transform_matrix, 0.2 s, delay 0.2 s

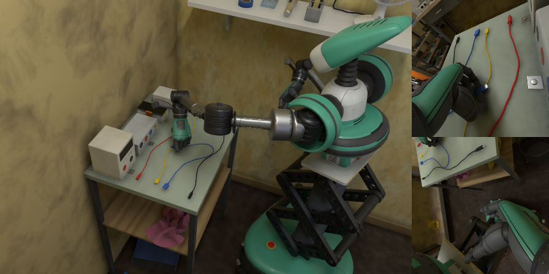R 258 -43 924, -72 64 -24, 55 32 -77, 96, tips 15 -12 123, 21 106 124, 4 106 125, -13 107 122, -28 104 102. L 509 392 795, 4 5 -100, 82 -58 0, 1, tips 18 -35 105, 19 -59 107, 6 -43 66, -10 -40 59, -21 -40 54. Base. Camera -314 1150 1901, 48 -55 -68, -71 -70 6
right matrix: 0.419 0.547 -0.725 0.258 0.694 0.322 0.644 -0.043 0.585 -0.773 -0.244 0.924; gripper: 0.096; thumb: 0.015 -0.012 0.123; index: 0.021 0.106 0.124; middle: 0.004 0.106 0.125; ring: -0.013 0.107 0.122; little: -0.028 0.104 0.102
left matrix: 0.577 0.816 0.037 0.509 0.814 -0.578 0.054 0.392 0.065 -0.001 -0.998 0.795; gripper: 0.001; thumb: 0.018 -0.035 0.105; index: 0.019 -0.059 0.107; middle: 0.006 -0.043 0.066; ring: -0.010 -0.040 0.059; little: -0.021 -0.040 0.054
base: 0.000 0.000 0.000

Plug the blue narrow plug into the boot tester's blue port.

right matrix: 0.420 0.546 -0.725 0.259 0.694 0.322 0.644 -0.043 0.585 -0.773 -0.244 0.923
left matrix: 0.592 0.805 0.037 0.509 0.803 -0.593 0.051 0.392 0.063 0.000 -0.998 0.810; thumb: 0.018 -0.037 0.104; index: 0.019 -0.056 0.106; middle: 0.006 -0.044 0.064; ring: -0.010 -0.040 0.058; little: -0.021 -0.041 0.053
